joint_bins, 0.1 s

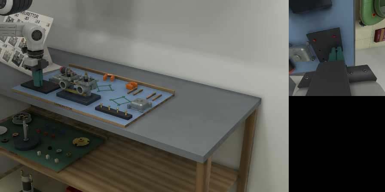R joints -99 70 112 117 -62 -81 67, 592 186 43, 0 0 -100, -100 2 0, 6. Torso joints 534. Base. Camera -581 -1080 705, 78 48 -39, 53 -85 2

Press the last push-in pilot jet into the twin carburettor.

129 132 122 135 122 123 124 0 128 128 128 128
